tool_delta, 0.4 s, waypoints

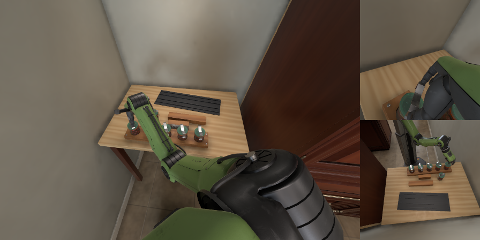R -267 557 463, -20 97 -11, -45 1 89, 40, tips 14 10 124, 14 85 125, 6 46 62, -10 43 55. Base. Camera 698, 0 77 64, 100 0 0

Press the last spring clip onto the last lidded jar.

R499499504500500500484t503535492i504465492m500500500r500500500 B500500500
